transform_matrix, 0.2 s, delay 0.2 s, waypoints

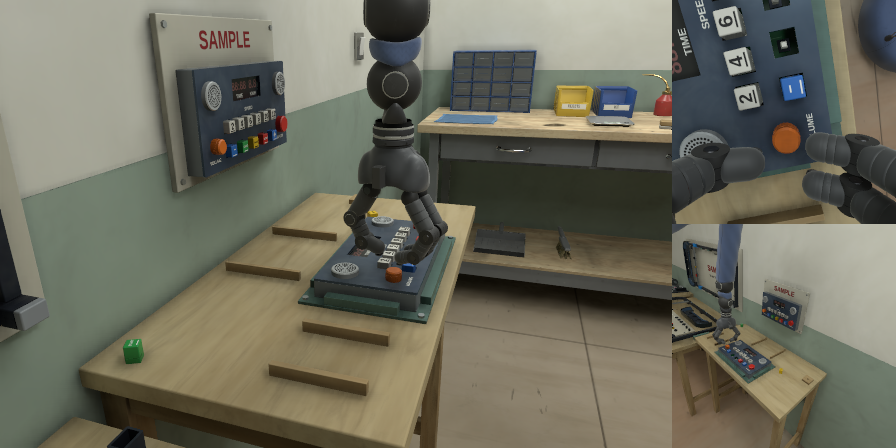R 365 -668 82, 0 1 -100, 2 100 1, 28, tips 0 -25 158, 15 25 160, -15 25 160. Base. Camera 1023 -329 404, -78 -53 -34, -55 83 -2
matrix: -1.000 0.017 -0.001 0.365 0.017 1.000 0.008 -0.668 0.001 0.008 -1.000 0.082; gripper: 0.028; thumb: 0.000 -0.025 0.158; index: 0.015 0.025 0.160; middle: -0.015 0.025 0.160
base: 0.000 0.000 0.000

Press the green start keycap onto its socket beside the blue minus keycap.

matrix: -0.975 0.220 0.000 0.430 0.220 0.975 0.010 -0.712 0.002 0.010 -1.000 0.089; gripper: 0.019; thumb: 0.000 -0.021 0.158; index: 0.015 0.021 0.159; middle: -0.015 0.021 0.159
